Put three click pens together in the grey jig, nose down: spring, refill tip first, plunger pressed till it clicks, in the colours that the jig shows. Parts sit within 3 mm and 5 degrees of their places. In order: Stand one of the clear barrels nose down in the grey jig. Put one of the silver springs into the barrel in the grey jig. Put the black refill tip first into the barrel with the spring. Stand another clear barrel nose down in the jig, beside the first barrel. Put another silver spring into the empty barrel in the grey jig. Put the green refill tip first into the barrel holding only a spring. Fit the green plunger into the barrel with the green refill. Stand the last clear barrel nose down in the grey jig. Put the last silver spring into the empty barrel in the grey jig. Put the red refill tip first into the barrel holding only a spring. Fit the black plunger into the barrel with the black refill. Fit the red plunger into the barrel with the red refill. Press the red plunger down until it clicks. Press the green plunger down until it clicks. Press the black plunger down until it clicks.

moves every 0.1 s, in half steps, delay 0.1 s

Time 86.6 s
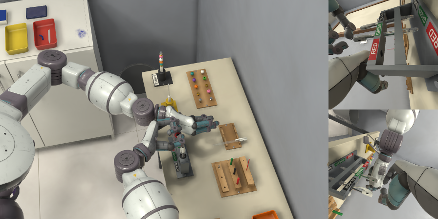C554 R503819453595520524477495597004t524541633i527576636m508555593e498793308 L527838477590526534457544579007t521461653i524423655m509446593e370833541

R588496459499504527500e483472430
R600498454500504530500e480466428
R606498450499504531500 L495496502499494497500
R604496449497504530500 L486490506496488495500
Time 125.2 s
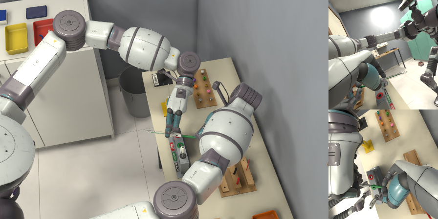C554 R512836456428550452516580558000t524546633i527568636m509554585e494784368 L488832462476583450500552585000t521455654i525430655m509446586e400779536

hold
hold
hold
R497500501
hold
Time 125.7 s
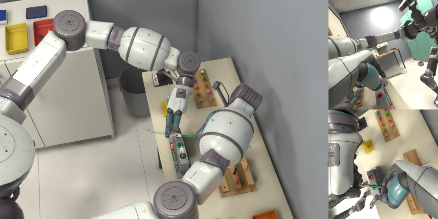C554 R512836456427549452515580558000t524546633i527568636m509554585e494784368 L488832462476583450500552585000t521455654i525430655m509446586e400779536

R496500500
R496500500
R495500502
R494500503
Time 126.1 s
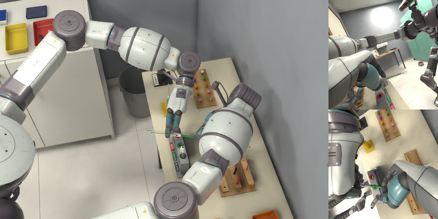C554 R511836456427549452515580558000t524546633i527568636m509554585e494784367 L488832462476583450500552585000t521455654i525430655m509446586e400779536

R492500502
R493500501
R493500501
R495500502
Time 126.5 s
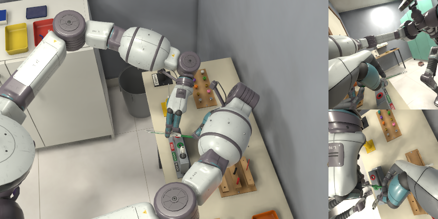C554 R510836456427549452515580558000t524546633i527568636m509554585e494784367 L488832462476583450500552585000t521455654i525430655m509446586e400779536

R495500502
R495500502
hold
R497500501
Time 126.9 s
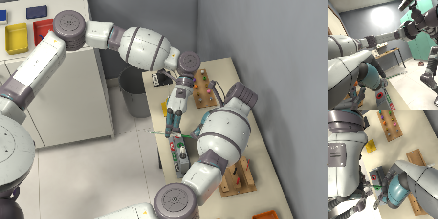C554 R509836457427549452515580558000t524546633i527568636m509554585e494784367 L488832462476583450500552585000t521455654i525430655m509446586e400779536

R497500501
R496500500
hold
R497500501
